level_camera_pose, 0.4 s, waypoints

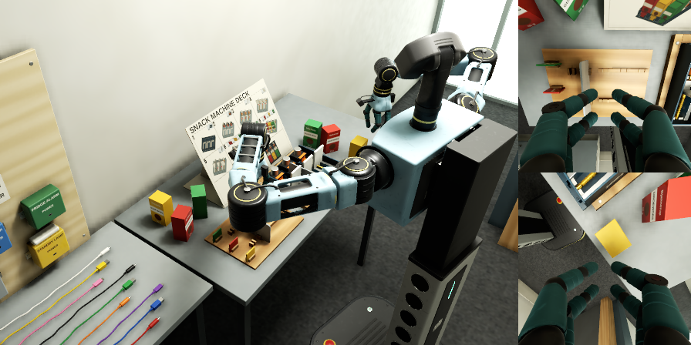R 424 983 1488, 0 100 0, -32 0 95, 16, tips 18 -16 131, 19 16 131, -19 16 131, -19 -16 131. L -9 1011 1153, 0 100 1, 60 -1 80, 18, tips 19 17 131, 19 -17 131, -19 -17 131, -19 17 131. Base. Camera 1948, 0 63 78, 100 -1 0
R606746622500600500468500595016t500500500i500500500m500500500r500500500 L498753538500600501560499580018t500500500i500500500m500500500r500500500 B500500500

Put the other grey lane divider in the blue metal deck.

R606746622500600500467500594016t500499500r500499500 L491758530500600500560500580018
